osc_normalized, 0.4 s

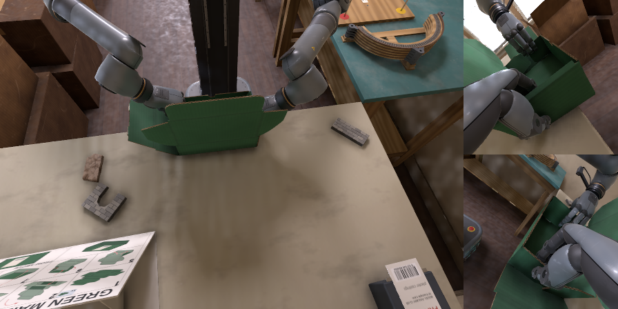R 482 -213 861, 0 0 -100, 7 100 0, 0, tips 17 36 123, 24 51 124, 6 50 124, -13 48 121. L 542 16 834, -1 -15 -99, 6 99 -15, 24, tips 17 -31 122, 26 -71 125, 6 -72 124, -15 -71 120. Base. Camera 986 -139 1520, -45 9 -89, 19 98 1

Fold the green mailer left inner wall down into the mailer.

[0.000, 0.000, 0.000, 0.000, 0.000, 0.000, 1.00, 0.000, 0.000, 0.000, 0.000, 0.000, 0.000, 0.000, 0.000, 0.000, 0.000, 0.000, 0.000, -0.001, -0.043, 0.013, 0.056, 0.004, -0.002, 0.49, -0.030, 0.177, 0.068, 0.006, -0.123, 0.031, 0.000, -0.062, 0.018, 0.000, -0.035, 0.007, 0.000, 0.000, 0.002]
